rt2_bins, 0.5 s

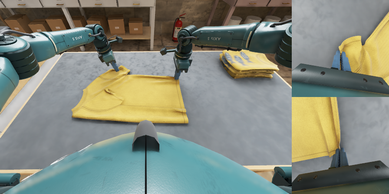R 567 -160 862, 0 0 -100, 100 0 0, 2. L 642 165 856, 9 -24 -97, -94 -33 0, 5. Base. Head 0 52. Camera 104 0 1281, 62 0 -79, 0 -100 0

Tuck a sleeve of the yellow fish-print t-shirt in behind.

0 129 128 128 128 128 128 255 129 132 137 130 128 120 245 128 128 128 128 128
